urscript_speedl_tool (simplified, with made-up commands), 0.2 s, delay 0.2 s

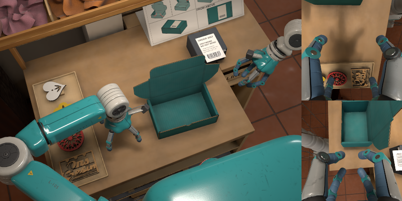R 273 976 566, -54 82 -18, 36 42 83, 40, tips 0 -27 124, 26 0 123, 0 27 123, -26 0 123. L -123 1039 418, -1 100 0, 89 1 -46, 122, tips 0 68 123, 68 0 123, 0 -68 123, -68 0 123. Base. Camera 1168, -2 89 45, 100 2 0

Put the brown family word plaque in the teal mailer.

right: speedl(in_tool([0.000, 0.000, 0.000, 0.00, 0.00, 0.00]), a=5)
right: rq_move(173)
right: set_thumb([0.000, 0.000, 0.000])
right: set_index([0.000, 0.000, 0.000])
right: set_middle([0.000, 0.000, 0.000])
right: set_ring([0.000, 0.000, 0.000])
left: speedl(in_tool([-0.181, -0.080, 0.038, 0.00, 0.01, -0.04]), a=5)
left: rq_move(0)
left: set_thumb([0.000, 0.000, 0.000])
left: set_index([0.000, 0.000, 0.000])
left: set_middle([0.000, 0.000, 0.000])
left: set_ring([0.000, 0.000, 0.000])
set_base([0.000, 0.000, 0.00])
